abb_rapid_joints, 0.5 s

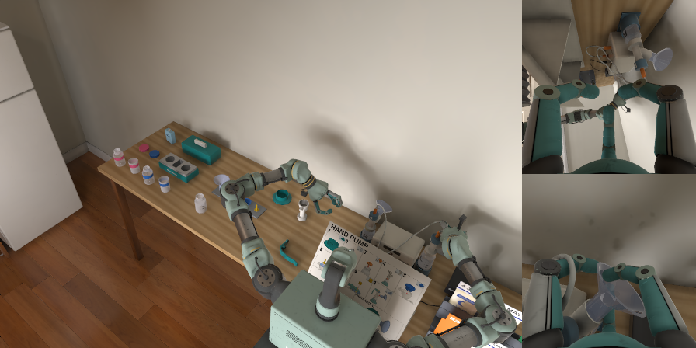R joints 88 37 -85 86 -151 60 -21, 758 -189 209, 84 15 -53, -12 -89 -44, 23, tips 0 -23 132, -3 0 131, -29 17 136. L joints 114 63 -106 96 -63 67 37, 532 237 265, 24 -72 -66, 87 46 -19, 31, tips 0 24 133, 20 -12 133, -20 -12 133. Torso joints 363. Base. Camera -574 -205 1468, 60 45 -67, 61 -79 1
T_ROB_R: MoveAbsJ [88.2,37.0,-85.3,85.9,-151.3,59.5,-20.7], vmax, fine, tool0;
T_ROB_R: g_MoveTo 23.5;
T_ROB_R: Set_thumb [0.0,-22.5,131.8];
T_ROB_R: Set_index [-3.1,0.2,130.5];
T_ROB_R: Set_middle [-29.0,16.9,135.6];
T_ROB_L: MoveAbsJ [113.7,62.8,-105.9,96.3,-63.0,67.4,37.4], vmax, fine, tool0;
T_ROB_L: g_MoveTo 31.0;
T_ROB_L: Set_thumb [0.0,23.6,132.5];
T_ROB_L: Set_index [20.4,-12.0,132.8];
T_ROB_L: Set_middle [-20.0,-11.9,132.8];
Set_torso [362.8];
Set_base [0.0,0.0,0.0];

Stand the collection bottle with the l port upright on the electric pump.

T_ROB_R: MoveAbsJ [87.6,37.5,-84.8,86.7,-153.0,58.9,-19.3], vmax, fine, tool0;
T_ROB_R: g_MoveTo 8.6;
T_ROB_R: Set_thumb [0.0,-16.9,129.6];
T_ROB_R: Set_index [-8.1,-5.0,125.6];
T_ROB_R: Set_middle [-17.4,9.9,128.8];
T_ROB_L: MoveAbsJ [113.7,62.8,-105.8,96.3,-63.0,67.4,37.4], vmax, fine, tool0;
T_ROB_L: g_MoveTo 31.6;
T_ROB_L: Set_thumb [0.0,23.7,132.5];
T_ROB_L: Set_index [20.1,-12.0,133.0];
T_ROB_L: Set_middle [-20.8,-12.2,133.1];
